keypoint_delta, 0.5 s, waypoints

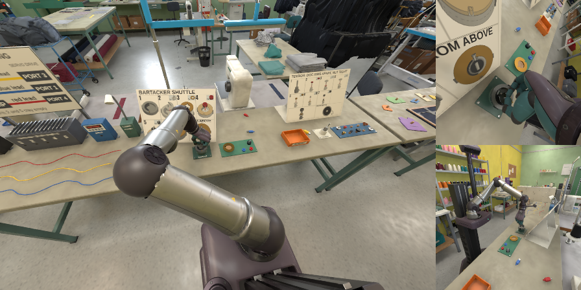R -92 607 492, -22 97 -8, 94 23 25, 0, tips 18 37 107, 19 50 108, 7 46 62, -10 43 56, -22 42 51. Camera 675, 0 78 63, 100 0 0

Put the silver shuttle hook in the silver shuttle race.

R499505502505502495505501493t501508495i502492494m500500500r500500500l501500500
